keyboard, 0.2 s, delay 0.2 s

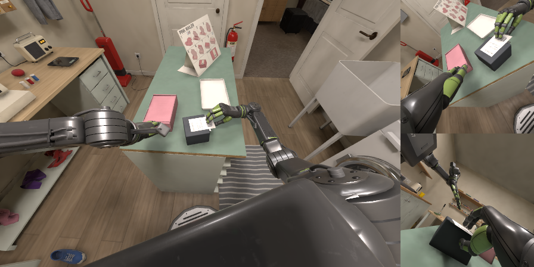R 51 481 417, -83 52 -21, -51 -85 -12, 30, tips 15 24 124, 24 69 126, 6 70 125, -10 41 66, -21 39 59. L -169 413 242, 1 99 -12, 4 -12 -99, 30, tips 55 -104 74, 27 -144 97, 4 -154 101, -18 -145 97, -40 -123 85. Base. Head -19 54. Camera 1404, 0 81 59, 100 0 0

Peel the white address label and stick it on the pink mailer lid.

R> x9 thumb 0 4 0 index -1 -6 0 middle 0 -4 0
